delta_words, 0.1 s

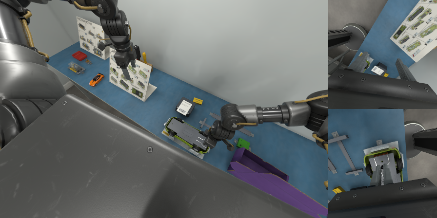R 255 666 153, 0 100 0, -56 0 -83, 8. L -169 397 446, 0 100 0, 16 0 99, 80. Base. Camera 1616, 0 87 49, 100 0 0

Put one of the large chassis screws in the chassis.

R right 3 down 12 near 2 tipaway 0 close 8 L right 1 B500500500
